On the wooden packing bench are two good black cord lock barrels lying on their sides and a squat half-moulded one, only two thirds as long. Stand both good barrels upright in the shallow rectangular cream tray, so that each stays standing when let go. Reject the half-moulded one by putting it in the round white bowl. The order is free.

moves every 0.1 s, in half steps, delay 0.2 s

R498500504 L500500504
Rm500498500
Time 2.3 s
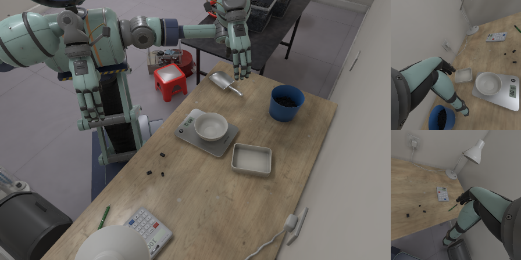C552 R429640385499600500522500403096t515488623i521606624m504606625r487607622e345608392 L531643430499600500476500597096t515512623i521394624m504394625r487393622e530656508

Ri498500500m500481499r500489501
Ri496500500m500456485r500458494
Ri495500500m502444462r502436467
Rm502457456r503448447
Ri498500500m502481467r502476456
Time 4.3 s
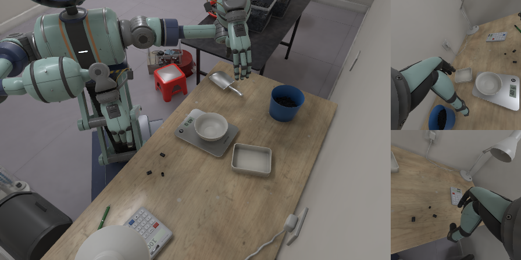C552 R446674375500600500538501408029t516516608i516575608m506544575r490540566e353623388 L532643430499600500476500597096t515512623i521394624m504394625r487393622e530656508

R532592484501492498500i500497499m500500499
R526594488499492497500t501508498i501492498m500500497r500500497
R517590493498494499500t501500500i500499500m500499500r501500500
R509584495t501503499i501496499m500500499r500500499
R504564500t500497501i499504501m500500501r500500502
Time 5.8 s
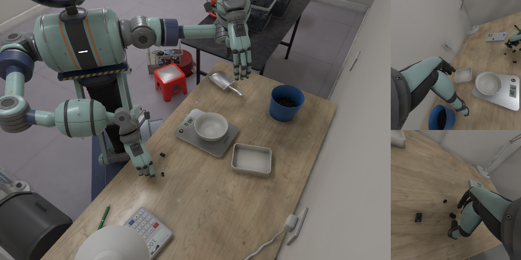C552 R455711369500600500547500412023t517521606i517573607m506543574r490540566e361647386 L531643430499600500476500597096t515512623i521394624m504394625r487393622e530656508

R498508499
R499510502
R498508504
R500510504
R498510504
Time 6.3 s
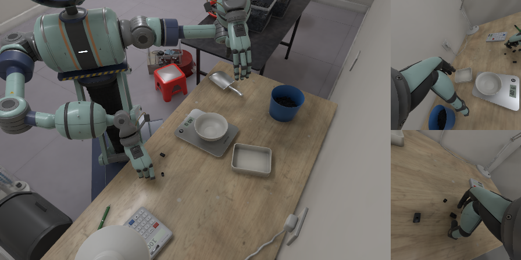C552 R455713368501600500547500412023t517521606i517573607m506543574r490540566e361649386 L531643430499600500476500597096t515512623i521394624m504394625r487393622e530656508

R498510504
R498508504
R499508502
R499508502
R498508504
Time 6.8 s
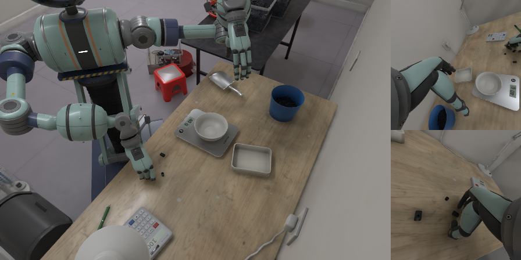C552 R455716368501600500547500412023t517521606i517573607m506543574r490540566e361650386 L531643430499600500476500597096t515512623i521394624m504394625r487393622e530656508

R498508504
R499508502
R499510502
R498498504 L500500504
Ri500501501
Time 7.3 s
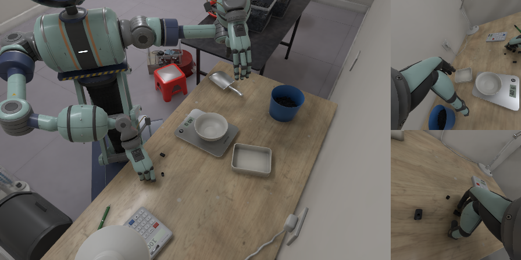C552 R455718368501600500547500412022t517521606i517573607m506543574r490540566e361651386 L531643430499600500476500597096t515512623i521394624m504394625r487393622e530656508

hold
hold
L498498504
hold
R500500500t500503500i500497500
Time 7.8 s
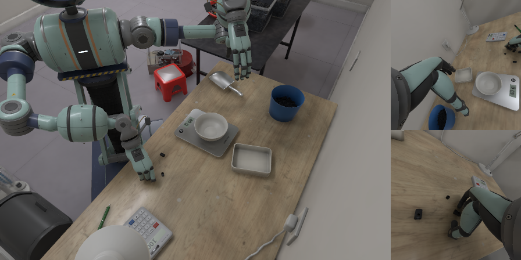C552 R455718368501600500547500412023t517521606i517573607m506543574r490540566e361651386 L532643430499600500476500597096t515512623i521394624m504394625r487393622e530656508

R499500497499500502500t500505500i500495500
hold
Ri500496501
Ri500496501
Rt501502500i501495500
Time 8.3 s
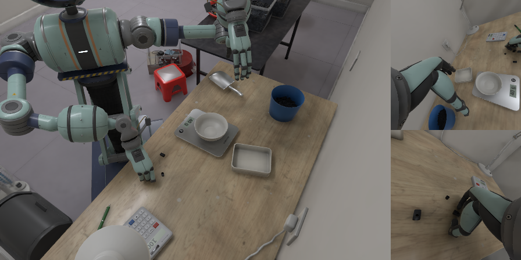C552 R455718368500600500547500412016t517525606i517569607m506543574r490540566e361651386 L532644430499600500476500597096t515512623i521394624m504394625r487393622e530656508

R499500502t501502500i501495500
Rt501503500i501495500
Rt500503500i500495500
Rt500503500i500496500
Rt500503500i500495500
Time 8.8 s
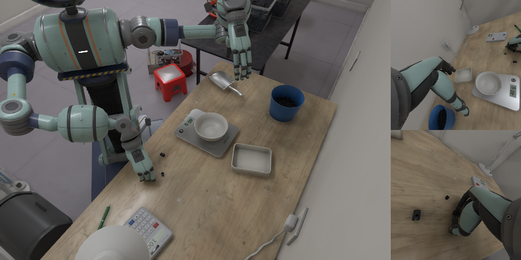C552 R455718367500600500547500412010t518528606i518562607m506543574r490540566e361651386 L532644430499600500476500597096t515512623i521394624m504394625r487393622e530656508

Rt500503500
R498500504t500504500i500496500
Rt500504500i501496500
Rt500500499i500499500
Rt500502498i500497498m500500498r500500498
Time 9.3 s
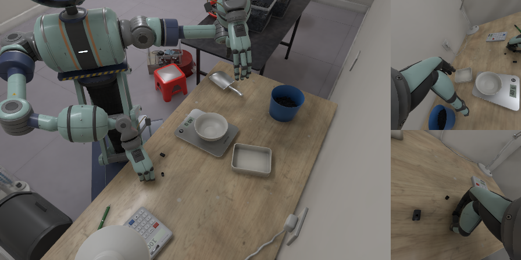C552 R455718368500600500547500412003t517533607i518558608m506543574r490540566e361651386 L532644430499600500476500597096t515512623i521394624m504394625r487393622e530656508

Ri500497498m500500497r500500497
R498498504498500504500t501504499i501496499m500500497
R496490503496496509500m500500497r500500497e509506504
R492484503489486517500m500500497r500500497e507510503
R488484503482478527500i500496498m500500497e513518506
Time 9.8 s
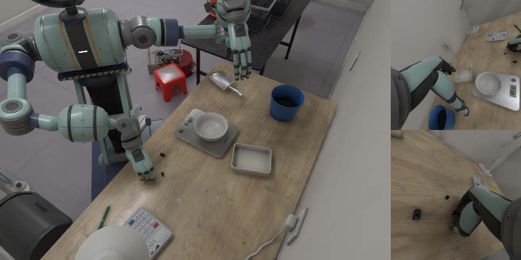C552 R455718368498600499548500412002t518534606i519557608m506543571r490540563e362651387 L532644430499600500476500597096t515512623i521394624m504394625r487393622e530656508

R483490503476470535500t500503498m500500497r500500497e514524507
R484488501471468537500t500504498i501496498m500500497e512530508
R479498503466466539500e512544508
R480496504462466537500i501496498m500501498r500501498e505544507
R479498503459464534500e498536504
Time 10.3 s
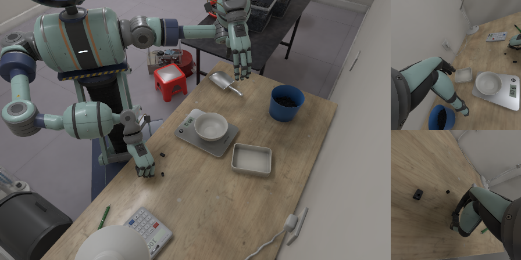C552 R450714367474594476567500426001t518534606i519556608m506543567r490540559e364654388 L532644430499600500476500597096t515512623i521394624m504394625r487393622e530656508

R480498504458464531500e490534502
R479500503458468526500m500500499r500501499e487530500
R480502504460470523500e486518498
R483502503466474519500e491496496
R489502504474480512500e495482496
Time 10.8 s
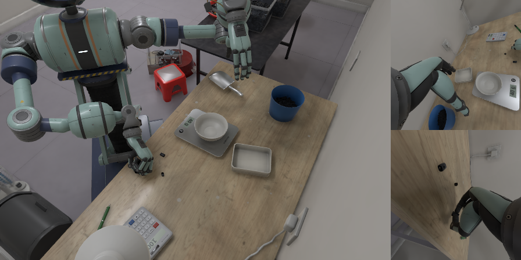C552 R445713365464568436587499450001t518534606i519556608m506544565r490542557e363663388 L532644430499600500476500597096t515512623i521394624m504394625r487393622e530656508

R492500503483488507500e499484497
hold
hold
hold
hold
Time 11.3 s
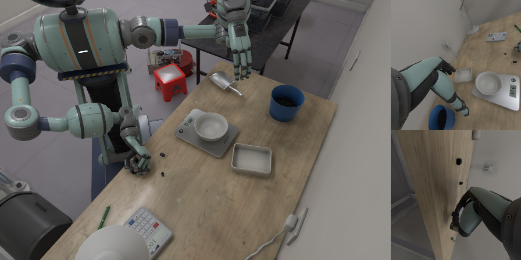C552 R443713365468553421593500462001t518534606i519556608m506544565r490542557e362660387 L532644430499600500476500597096t515512623i521394624m504394625r487393622e530656508

hold
R500498504
hold
hold
R498498504
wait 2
R500500504
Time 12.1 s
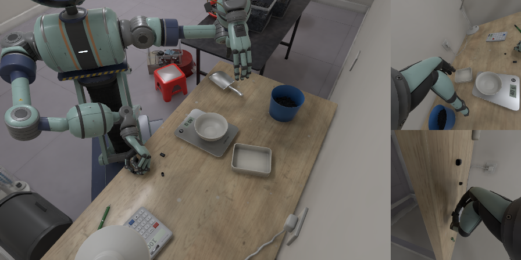C552 R443713365468553421593500462001t518534606i519556608m506544565r490542557e362659387 L532644430499600500476500597096t515512623i521394624m504394625r487393622e530656508

R501502507
R503504508
R501504507500498500500
R501506507
R500506509
R499498502 L500500504
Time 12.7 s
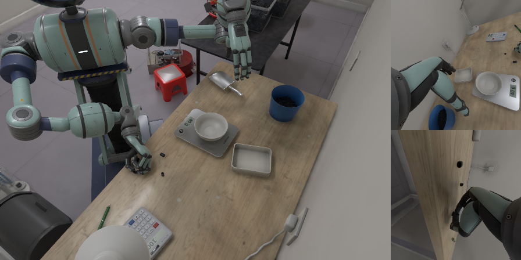C552 R443714366468553421593500462001t518534606i519556608m506544565r490542557e363660388 L532644430499600500476500597096t515512623i521394624m504394625r487393622e530656508

hold
hold
hold
hold
hold
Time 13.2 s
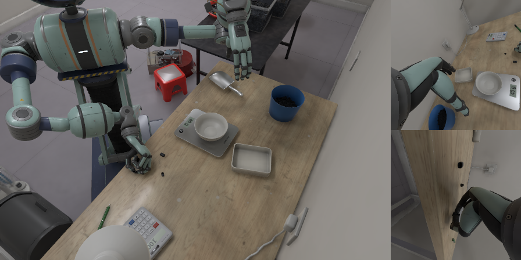C552 R443714366468553421593500463001t518534606i519556608m506544565r490542557e363660388 L532644430499600500476500597096t515512623i521394624m504394625r487393622e530657508

hold
Rt500502499i500498499
Rt500499500i500501500
hold
Rt500499500i500501500
Rt500499500i500501500
Rt500498500i500503500m500500501r500500501
Rt500494500i499507500m500499505r500499505
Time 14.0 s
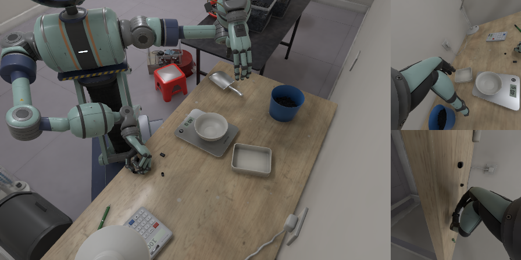C552 R443714366468553421593500463002t518533606i519557608m506544565r490542557e363660388 L532644430499600500476500597096t515512623i521394624m504394625r487393622e530657508

Rt499492500i498510500m500500506r500498506
Rt500495500m500500506r500499506
Rm500500505r500499504
Rt500501500i500501500r500500503
hold
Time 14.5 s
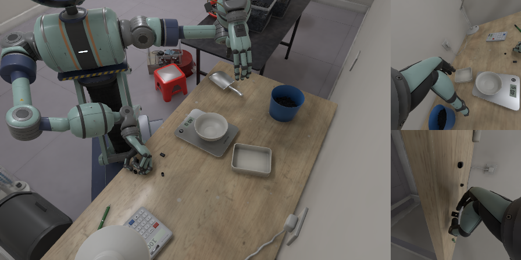C552 R443714366468553421593500463015t517526606i517566608m506544570r490540563e363660388 L532644430499600500476500597096t515512623i521394624m504394625r487393622e530657508

R499490502m500500501
R499478502
R499456502
R498434504
R494410504508502497500e488428492 Le501482503
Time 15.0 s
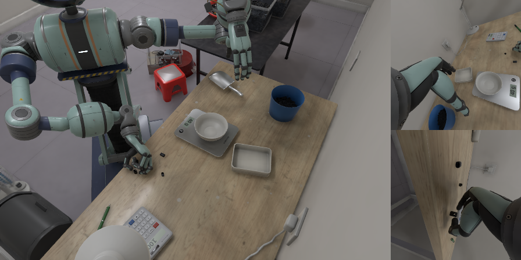C552 R443712366469553421593500463014t517526606i517568608m506543574r490540566e362659387 L532644430499600500476500597096t515512623i521394624m504394625r487393622e530657508

R488392501519506493500
R482392500530510488500
R475412501542512482500
R470432499549514477500
R467452495553516472500
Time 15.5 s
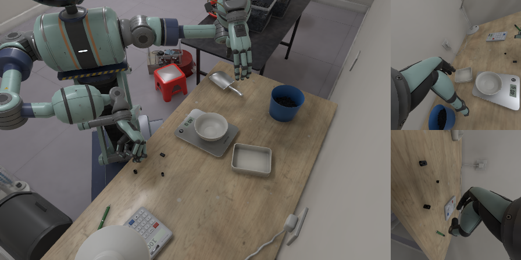C552 R441690366468564430591500459014t517526606i517568608m506543574r490540566e357642385 L532644430499600500476500597096t515512623i521394624m504394625r487393622e530656508

R468472498554516471500
R468482498552516470500
R468492498548514470500e439552493
R470498499544514473500
R476504499535510477500
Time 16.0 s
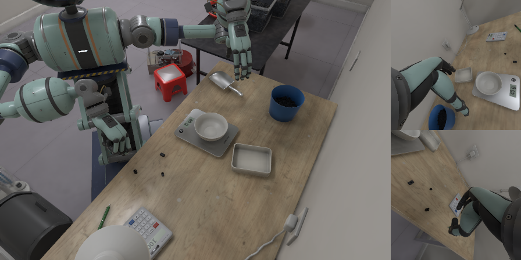C552 R433680367482594471585500447014t517526606i517568608m506543574r490540566e340643382 L532644430499600500476500597096t515512623i521394624m504394625r487393622e530656508

R484502501524508483500
R490502502513504491500
hold
R499500502
R500500504500500500500
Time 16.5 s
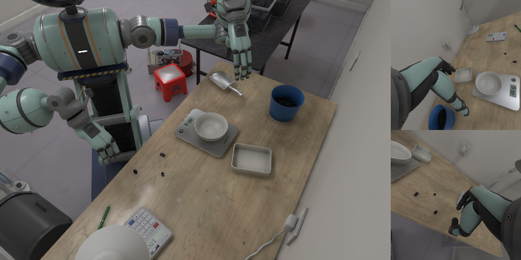C552 R429680367499600500580501440014t517526606i517568608m506543574r490540566e329652382 L532644430499600500476500597096t515512623i521394624m504394625r487393622e530656508

hold
R498494504 L498494504
R499482502e504492500 L498484504e502468496
R499468502e504478500 L498470504e501454498
R501456503e504464500 L498456504e500440500
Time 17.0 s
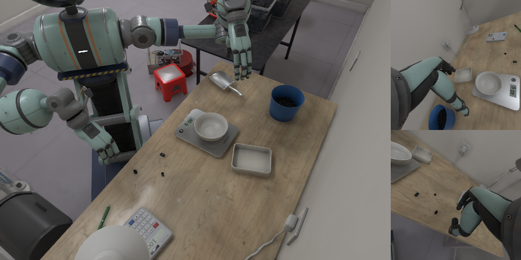C552 R429680367500600501580501440014t517526606i517568608m506543574r490540566e329652382 L532643430499600500476500597096t515512623i521394624m504394625r487393622e530656508

R500450504e504456500 L498448504e502432501
R498442504e506452501 L498442504e503424499
R498442504e504456500 L498444504e502426501
R499450502e504460500 L498452504e500434500
R500456504e504462500 L498454504e500438500
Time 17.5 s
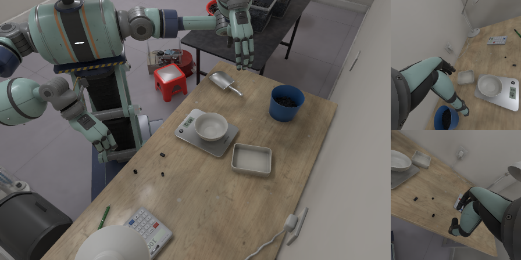C552 R429669367499600500580501440014t517526606i517568608m506543574r490540566e329641382 L532632430499600500476500597096t515512623i521394624m504394625r487393622e530645508

R500454504e504462500 L498454504e501436498
R498452504e504460500 L498454504e500434500
R499452502e504460500 L498454504e500434500
R499452502e504460500 L498452504e500434500
R500456504e504462500 L498454504e501438498
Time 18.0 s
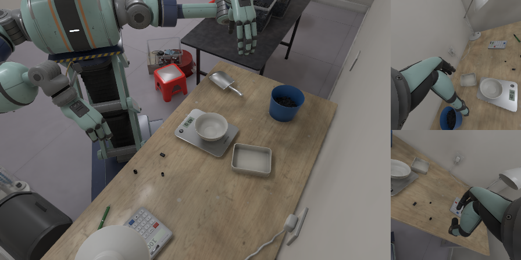C552 R429656367499600500580501440014t517526606i517568608m506543574r490540566e329628382 L532619430499600500476500597096t515512623i521394624m504394625r487393622e530632508

R500464504e504468500 L500464504e500446500
R500476504e504478500 L500476504
R498490504 L498490504
hold
hold
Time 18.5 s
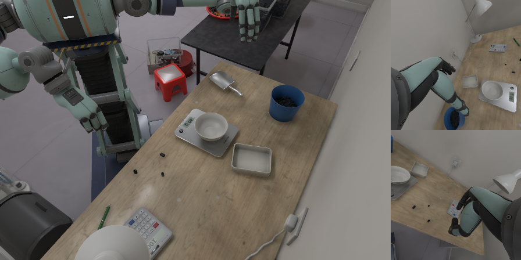C552 R429646367500600500580501440014t517526606i517568608m506543574r490540566e329617382 L532609430499600500476500597096t515512623i521394624m504394625r487393622e530622508

hold
hold
hold
Li499500500m500508500r500503501
Li497500500m500530494r500525500
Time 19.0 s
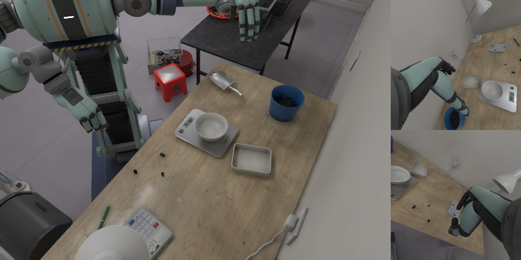C552 R429646367499600500580501440014t517526606i517568608m506543574r490540566e329617382 L532609430499600500476500597096t515512623i521394624m504394625r487393622e530622508

Li495500500m501553474r501555484
Li495500500m502552453r502560458
Lm502532456r502540446
Lr502513463
Lm501501492r501502483
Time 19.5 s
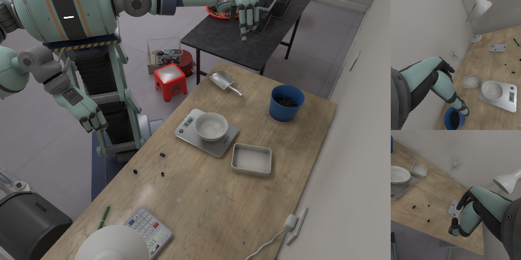C552 R429646367499600500580501440014t517526606i517568608m506543574r490540566e329617382 L532609430499600500476500597076t515512623i517395624m505446601r488446606e530622508

Lm500500498r500500495
Lt500499500i500505501r500500497
L498506495t500496501i500510502
L496516485t500493501i500512501
L498514486499502502500t500491501i500512498
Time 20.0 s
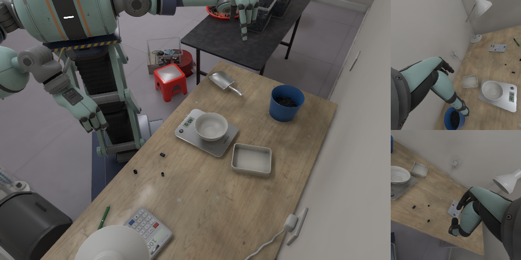C552 R429646367499600500580501440014t517526606i517568608m506543574r490540566e329617382 L532609430499600500476500597071t515512623i515396624m506456575r490460567e530622508

L498506495t500489501i500511493
Lt500490499i500510488
Lt500490494i501509485
Lt500489487i501509489
Lt500489484i501509494
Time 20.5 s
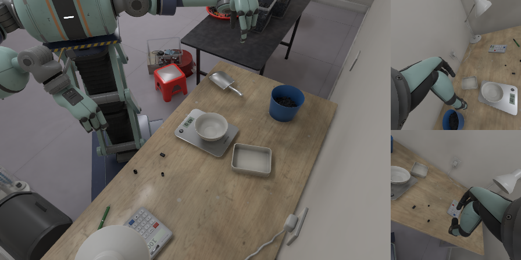C552 R429646367499600500580501440014t517526606i517568608m506543574r490540566e329617382 L532611427499600500477500597048t515499625i515416619m506456575r490460566e530622508

Lt500491487i501510498
L499496506t501491493i501505500
L498496508t501490497i500505500
Lt500495499i500504499
Lt501490497i502513494m500500497r500500498
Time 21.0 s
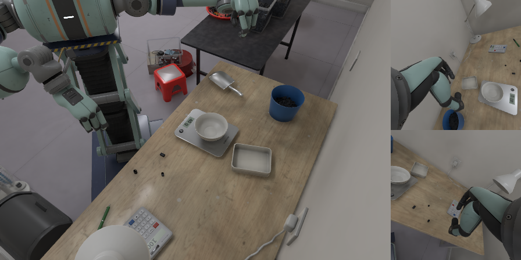C552 R429646367499600500580501440014t517526606i517568608m506543574r490540566e329617382 L532611427499600500477500597024t516483607i517430607m506456575r490460566e530622508

Lt500502500i500501500m500500499r500500499
Lt501500501m500500501
Lt500500501i499498502m500500501
L497500501t501488497i502510496m500500498r500500498
L496504498t500499500i500498500m500500501r500500501
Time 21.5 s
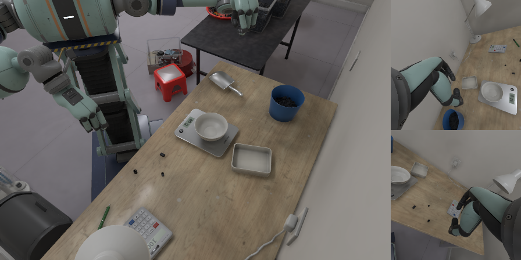C552 R429646367499600500580501440014t517526606i517568608m506543574r490540566e329617382 L531611427499600500477500597015t517476606i518435607m506456573r490460565e530622508

L498508495t500501501m500500501
L499512493
L499516488499502502500i499497501e502486496
L496518485e503488490
L495520482499502502500e503486490
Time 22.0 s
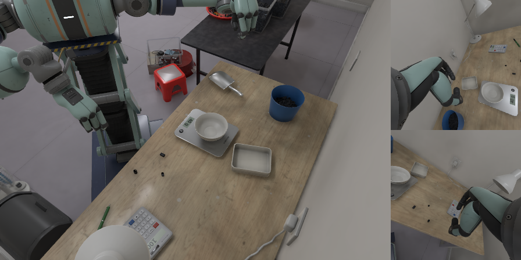C552 R429646367499600500580501440014t517526606i517568608m506543574r490540566e329617382 L531613426499600500477500597013t517473606i518433607m506457574r490460566e530623508

L494526479e503486495
L495528478498502504500e503486495
L492532476e503486495
L490532475498504504500e503486495
L489536472e503490490
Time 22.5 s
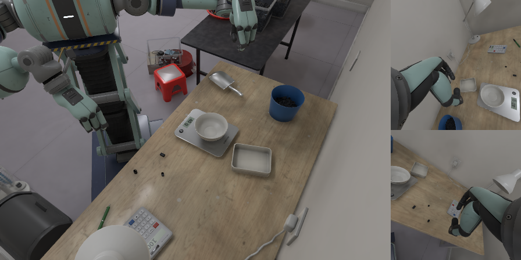C552 R429646367499600500580501440014t517526606i517568608m506543574r490540566e329617382 L530619419497600500479500598014t517474607i517432607m506457574r490460566e530626506

L486542469499504502500e503492488
L482544469499506502500e503490488
L480548468498506504500e502494486
L478548467498506504500e502498481
L476552466498508504500
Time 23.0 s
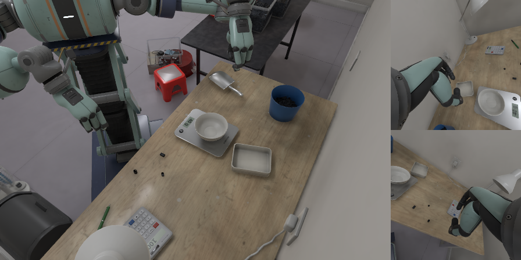C552 R429646367499600500580501440014t517526606i517568608m506543574r490540566e329617382 L527630410494600499482500598014t517474607i517432607m506457574r490460566e529630502

L474554467497508501500
L472554466497508501500e501500474
L469556467497508501500e501498474
L466554466497508501500e502498468
L459554465495510502500e499516457
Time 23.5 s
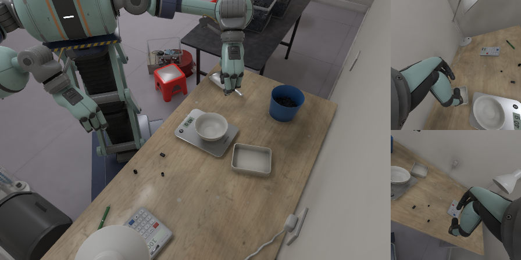C552 R429646367499600500580501440014t517526606i517568608m506543574r490540566e329617382 L520643399492600499489500599014t517474607i517432607m506457574r490460566e529630500

L457554464495512502500e495532446
R501498503 L452556466496512500500e493538441
L451556468497512501500e493534441
L448556470497512501500e492532443
L448554475498514499500e492528447
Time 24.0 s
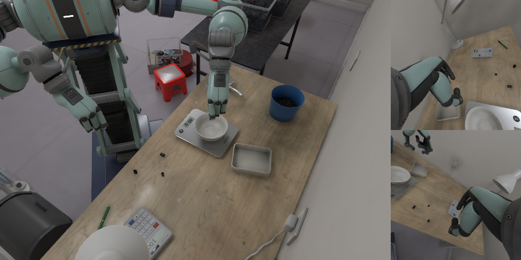C552 R429646367499600500580501440014t517526606i517568608m506543574r490540566e329616382 L509658388491600498499502600014t517474607i517432607m506457574r490460566e530629495

L445556480496514498500e491526449
L446556483496514498500e491522449
L449554486498514499500e491516449
L450550489498514499500e490514451
L450550493498516499500e490512451
